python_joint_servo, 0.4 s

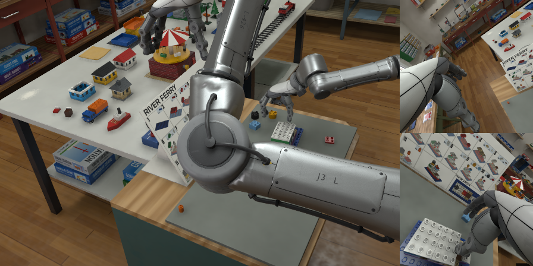R joints 11 66 -29 102 37 -49 44, 594 -511 120, 0 1 -100, 99 -11 0, 71, tips 11 6 134, 25 94 136, 6 93 135, -11 43 72. L joints 88 25 -38 95 52 -116 67, 674 -5 599, 0 0 -100, -100 0 0, 104, tips 9 10 133, 25 -112 135, 6 -113 135, -11 -113 131. Torso joints 913. Base. Camera 293 661 957, 37 -71 -60, -90 -42 -6
right.servo_j([0.184, 1.146, -0.507, 1.777, 0.654, -0.853, 0.771])
right.gripper.move(0.071)
right.move_thumb(0.011, 0.006, 0.134)
right.move_index(0.025, 0.094, 0.136)
right.move_middle(0.006, 0.093, 0.135)
right.move_ring(-0.011, 0.043, 0.072)
left.servo_j([1.538, 0.435, -0.671, 1.659, 0.907, -2.020, 1.166])
left.gripper.move(0.104)
left.move_thumb(0.009, 0.010, 0.133)
left.move_index(0.025, -0.112, 0.135)
left.move_middle(0.006, -0.113, 0.135)
left.move_ring(-0.011, -0.113, 0.131)
torso.move(0.913)
base.move(0.000, 0.000, 0.000)

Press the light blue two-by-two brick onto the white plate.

right.servo_j([0.371, 1.012, -0.548, 1.456, 0.636, -0.872, 0.762])
right.gripper.move(0.048)
right.move_thumb(0.013, 0.020, 0.134)
right.move_index(0.025, 0.083, 0.136)
right.move_middle(0.006, 0.082, 0.135)
right.move_ring(-0.011, 0.044, 0.071)
left.servo_j([1.538, 0.435, -0.670, 1.662, 0.908, -2.022, 1.168])
